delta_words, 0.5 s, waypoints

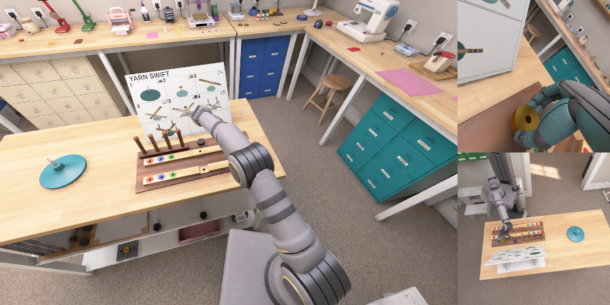R -12 609 562, 0 100 0, 85 0 53, 36, tips 13 15 104, 20 62 105, 6 63 105. Base. Head 8 52. Camera 643, 0 79 61, 100 0 0

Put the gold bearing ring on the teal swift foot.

R right 30 up 50 near 85 ccw 1 close 15t501519496i499490498m500490497
